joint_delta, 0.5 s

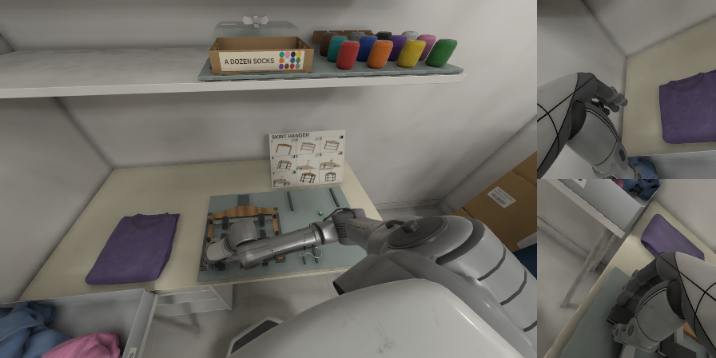R joints 25 32 -70 114 27 -53 12, 428 7 799, 0 0 -100, 37 93 0, 25, tips 15 29 134, 25 71 135, 7 70 136, -11 46 60. L joints 1 76 13 136 65 -82 42, 496 450 1171, 0 0 -100, -100 0 0, 104, tips 9 10 133, 25 -112 135, 6 -113 135, -11 -113 131. Torso joints 835. Base. Head -29 46. Camera 125 -37 1535, 61 -34 -72, -48 -88 0

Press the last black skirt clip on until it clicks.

R507505504523505481509503t500499500i500501500m500503500r500497509 B500500500
